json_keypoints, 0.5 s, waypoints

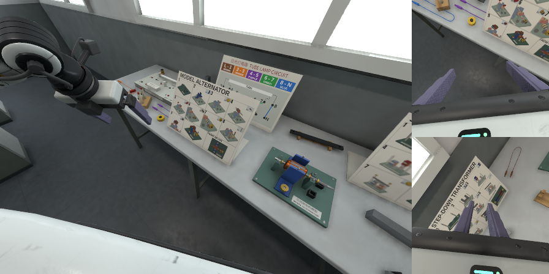R 346 -649 364, 41 -59 -69, -88 -5 -48, 32. L 429 342 249, 41 7 -91, 18 -98 0, 128. Base. Head 12 48. Camera 147 16 551, 65 14 -75, 21 -98 0
{"right": {"points": [296.7, -578.5, 447.1, 369.1, -648.1, 376.5, 323.8, -650.7, 351.5]}, "left": {"points": [379.9, 333.7, 358.3, 442.1, 269.5, 249.2, 416.1, 415.2, 249.1]}, "base": [0.0, 0.0, 0.000], "head": [0.214, 0.844]}

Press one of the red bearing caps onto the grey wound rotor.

{"right": {"points": [297.2, -577.8, 447.5, 369.6, -647.4, 377.0, 324.3, -650.0, 352.1]}, "left": {"points": [378.7, 335.5, 358.7, 440.9, 271.2, 249.7, 414.9, 416.9, 249.5]}, "base": [-29.5, -3.9, 0.288]}
